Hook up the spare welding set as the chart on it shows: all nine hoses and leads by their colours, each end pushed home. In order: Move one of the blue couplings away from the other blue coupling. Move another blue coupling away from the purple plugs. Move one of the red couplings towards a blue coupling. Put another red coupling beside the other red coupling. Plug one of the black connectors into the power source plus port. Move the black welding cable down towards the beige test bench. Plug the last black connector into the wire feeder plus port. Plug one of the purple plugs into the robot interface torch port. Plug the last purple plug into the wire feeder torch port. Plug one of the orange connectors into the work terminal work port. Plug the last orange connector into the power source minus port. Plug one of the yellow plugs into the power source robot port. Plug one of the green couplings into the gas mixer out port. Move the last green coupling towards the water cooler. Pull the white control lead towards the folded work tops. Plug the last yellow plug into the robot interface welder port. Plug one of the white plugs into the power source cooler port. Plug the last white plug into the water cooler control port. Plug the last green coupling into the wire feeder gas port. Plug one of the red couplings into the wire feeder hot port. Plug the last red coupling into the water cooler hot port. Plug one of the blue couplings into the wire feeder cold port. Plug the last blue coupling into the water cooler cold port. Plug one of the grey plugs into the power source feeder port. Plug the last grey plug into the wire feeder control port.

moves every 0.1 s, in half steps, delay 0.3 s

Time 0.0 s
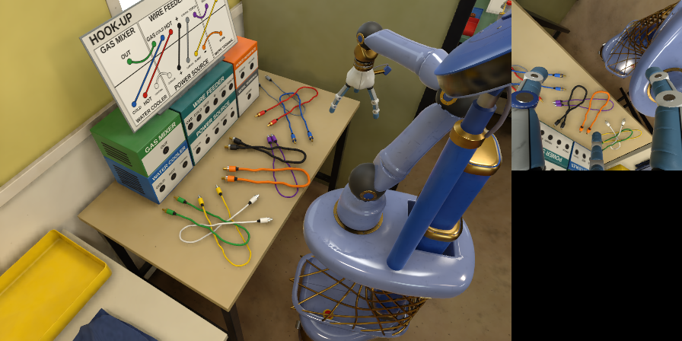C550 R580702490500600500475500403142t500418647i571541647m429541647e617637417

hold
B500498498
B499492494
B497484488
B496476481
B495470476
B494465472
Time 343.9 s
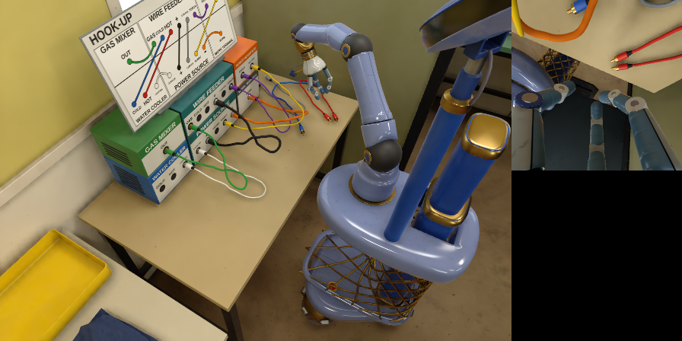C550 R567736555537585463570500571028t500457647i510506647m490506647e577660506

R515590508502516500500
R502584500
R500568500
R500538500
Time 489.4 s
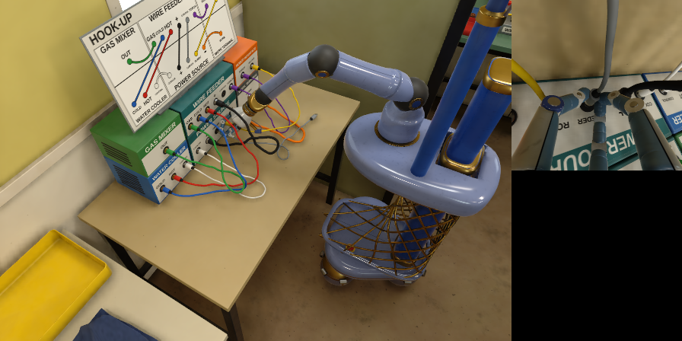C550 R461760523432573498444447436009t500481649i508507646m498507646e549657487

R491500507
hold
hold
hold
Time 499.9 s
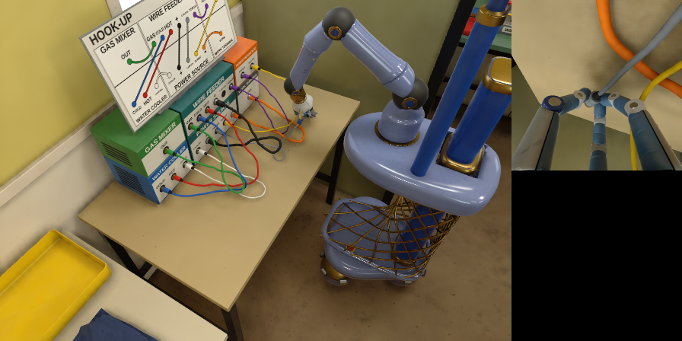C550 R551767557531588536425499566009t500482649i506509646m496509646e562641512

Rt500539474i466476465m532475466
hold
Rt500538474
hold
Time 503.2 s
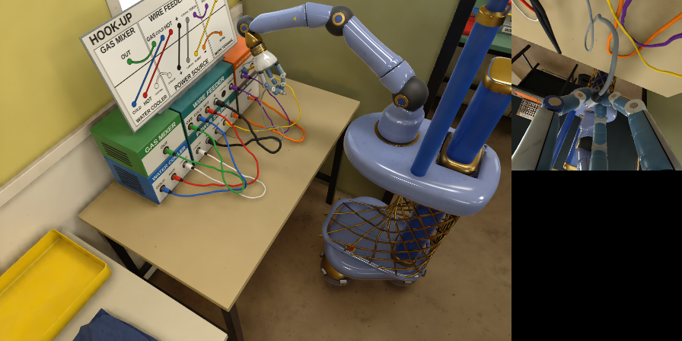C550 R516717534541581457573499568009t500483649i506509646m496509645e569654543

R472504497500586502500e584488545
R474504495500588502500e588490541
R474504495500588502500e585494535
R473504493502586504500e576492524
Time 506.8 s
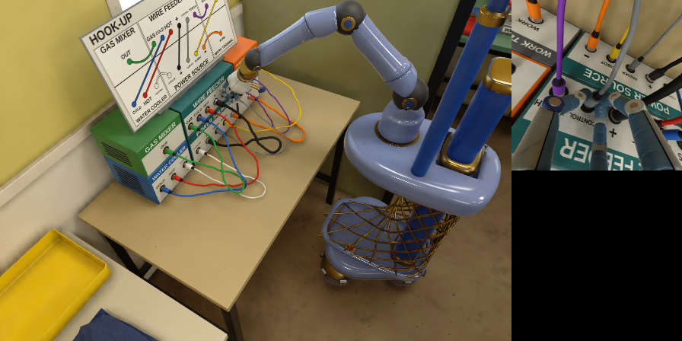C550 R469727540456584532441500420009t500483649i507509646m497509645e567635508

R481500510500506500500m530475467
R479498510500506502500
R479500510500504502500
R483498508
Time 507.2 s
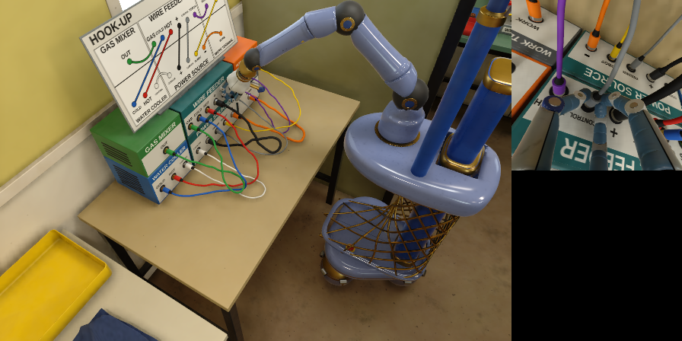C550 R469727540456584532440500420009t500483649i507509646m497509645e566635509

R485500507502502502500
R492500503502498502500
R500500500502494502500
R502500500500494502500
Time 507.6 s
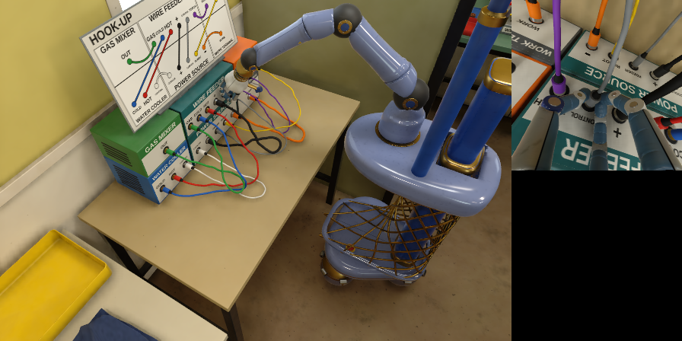C550 R467727541458585534437500422009t500482649i508507646m498508644e564637509

R502498498500496500500
R498498502
R494500503
hold
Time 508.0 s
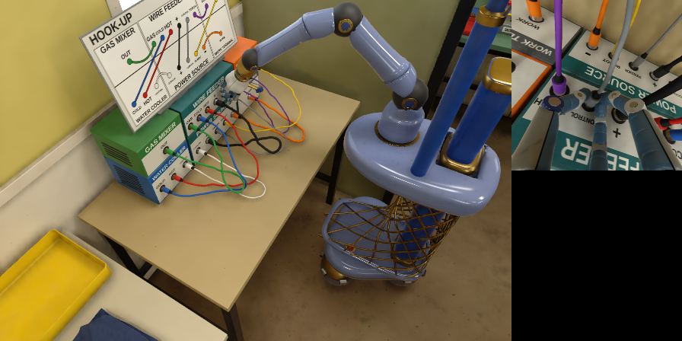C550 R468727541457584533438500421009t500482649i508508646m498509645e565636509

hold
Rt500523487i479485484m515484486
Rt500491497i503502500m492497502
Rt500490496i505503500
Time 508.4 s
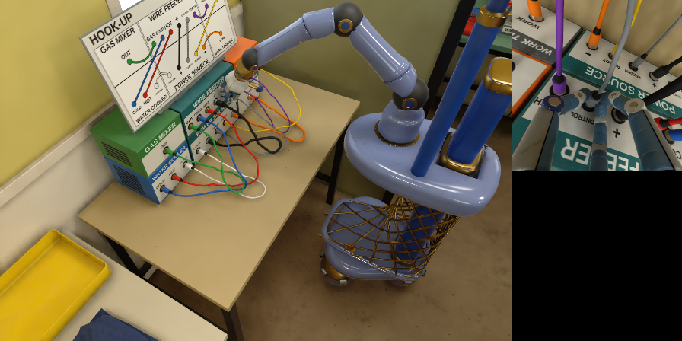C550 R468727541457584533439500421009t500482649i508508646m498509645e565636509

Rt500490496m486496503
R500500504t500485498i500501500m483495503
Rt500485501i498499500m480493503
Rt500490503m479493503
Ri498499500m479493504
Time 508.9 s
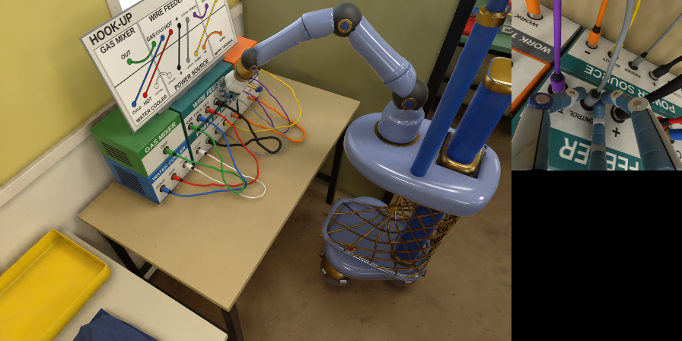C550 R467727541457584533439500421018t500473645i511510646m494508646e565636509

Rt500500502m480493504
Rm481493504
Rm483493503
Rm485493503
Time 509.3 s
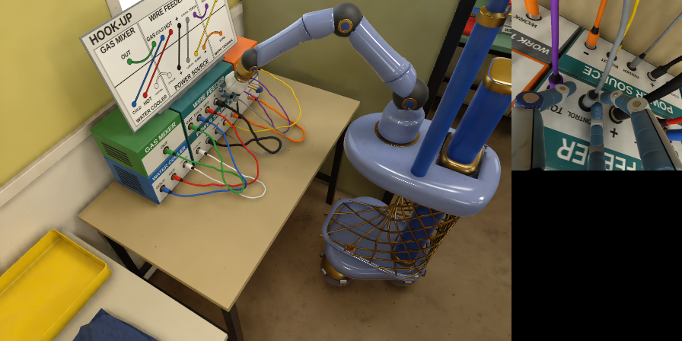C550 R467727540457584533440500420028t500459647i510509646m489506646e565636509

R499496508m487494502
R506486499m489494501
R520476486m491494500
R547474475m497496498
R572476467t500502499i500499500m507503497
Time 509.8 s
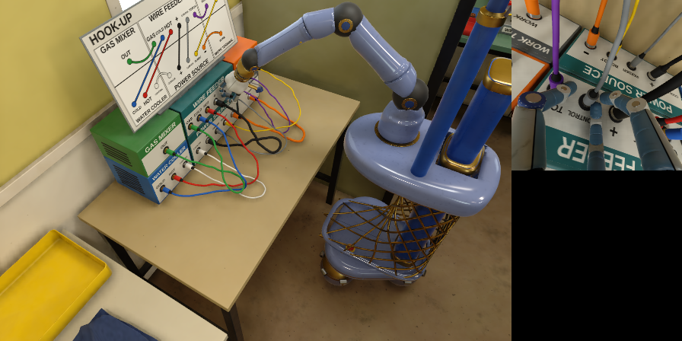C550 R467726540457584533440500420029t500459648i509509646m487506649e565636509

R595478472t500503499i501498500m509505498
R611480479t500504499m507505499
R617484496498500496500m504503500
R618484510495498491500
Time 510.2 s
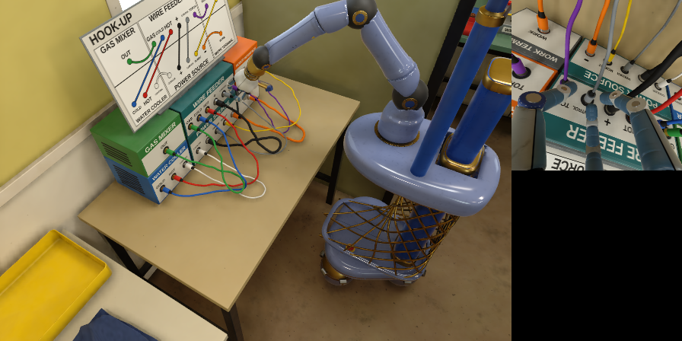C550 R479721534456584533439500420029t500460647i509508646m484502647e573628505

R612476522490496483500t500501500
R602464525484496476500
R576464520483494474500i500499501e554484518
R553470514482494476500e533494532
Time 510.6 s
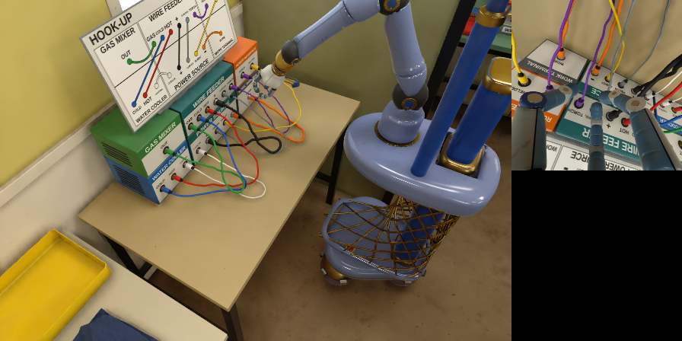C550 R501718533457585532440500420024t500463647i510507646m489506646e592617501

R541472514484494476500i500499500e526500543
R541470516484494478500e523504547
R543468516484494478500e523506547
R541470514486496478500e518508542
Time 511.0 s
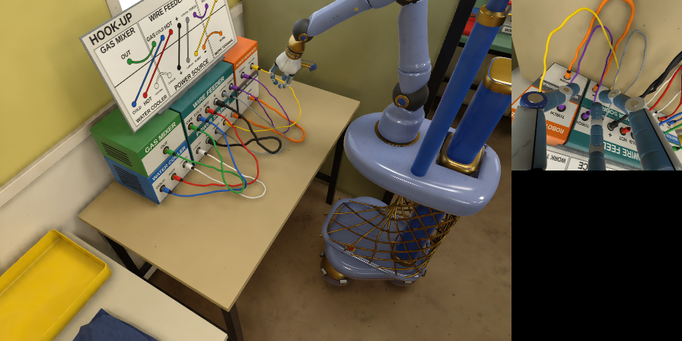C550 R520710537473594519443500418024t500464647i510506647m490506646e605613505

R527480511491496485500e509506529
R512492505495498493500
hold
hold
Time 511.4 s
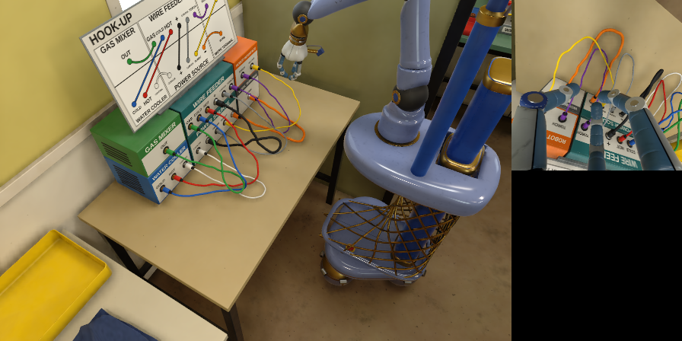C550 R529704540486599509447500416023t500464647i510506646m490506646e610614514

hold
hold
hold
hold
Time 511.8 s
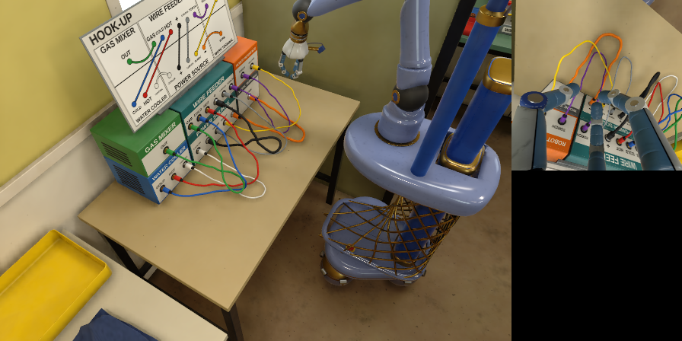C550 R529703540488599507447500415023t500464647i510506646m490506646e611614516

hold
hold
hold
hold
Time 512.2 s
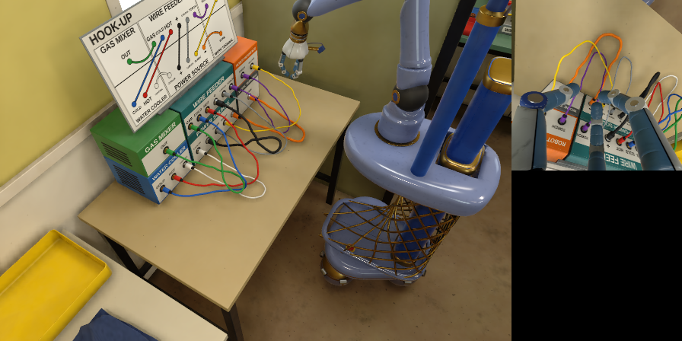C550 R529703540488599507447500415023t500464647i510506646m490506646e611614516

hold
hold
hold
hold
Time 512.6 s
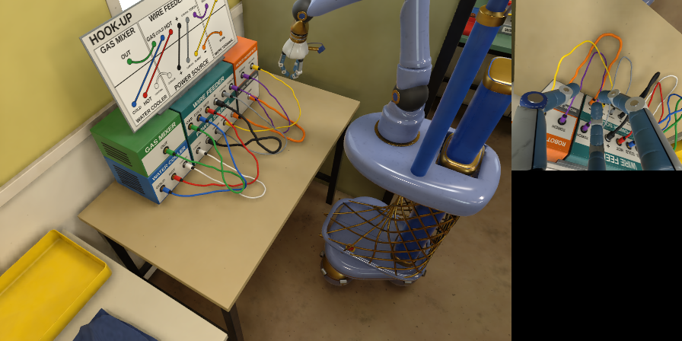C550 R529703540488599507447500415023t500464647i510506646m490506646e611614516

done
